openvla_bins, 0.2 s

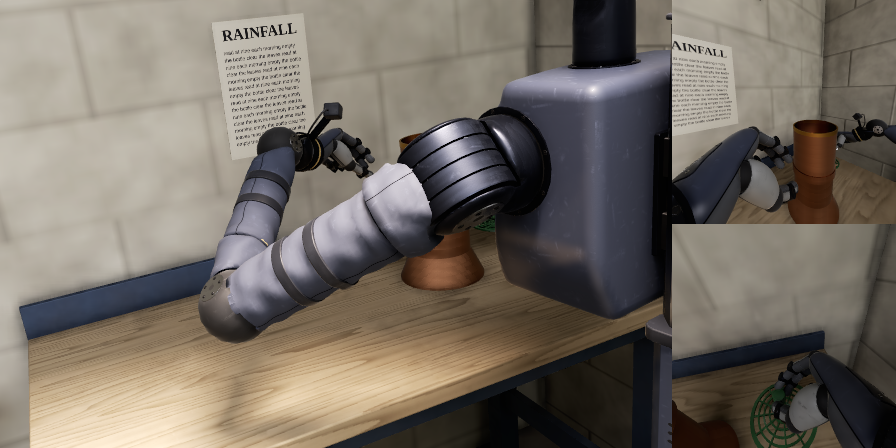R 374 -61 1554, -62 75 23, -1 -30 95, 13, tips 15 33 124, 24 61 125, 7 61 125, -10 41 58, -22 41 52. L 55 -105 1250, 74 47 49, 8 66 -75, 24, tips 15 -27 124, 24 -66 126, 7 -66 125, -10 -40 67, -21 -39 59. Base. Camera 1294, -12 -95 -30

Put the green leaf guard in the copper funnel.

124 110 123 127 125 129 0 128 128 128 128 128 128 128 128 128 128 129 127 128 129 127 128 128 128 128 128 128 66 128 128 128 128 128 128 128 128 128 128 128 128 128 128 128 128 128 128
